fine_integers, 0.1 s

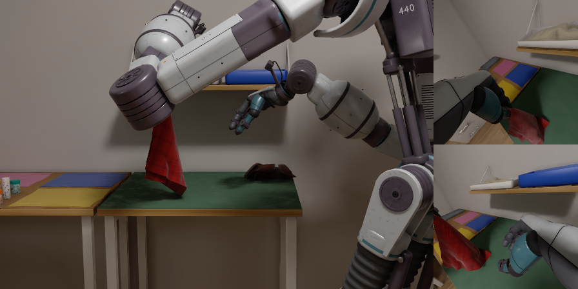R 514 -23 980, 34 55 -76, 85 -52 1, 34, tips 21 31 153, 30 86 155, 6 85 155. L 654 170 1083, 3 -11 -99, -96 -26 0, 0, tips 20 -48 154, 31 -62 155, 6 -61 155. Base. Camera -784 1398 1202, 69 -71 -14, -72 -70 -1
51438,-2285,98015,-23302,-13065,-8632,3387,2121,3106,15346,2983,8558,15467,577,8508,15465,65361,17029,108346,24378,-18625,1351,0,2042,-4822,15360,3090,-6236,15489,591,-6122,15477,0,0,0

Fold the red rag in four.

50390,-2652,97292,-23161,-12487,-9435,3424,2111,3120,15345,2983,8601,15464,580,8515,15462,65177,16791,110235,25420,-18391,173,0,2313,-6800,14636,2898,-4805,14921,657,-5399,15099,-2,8,2
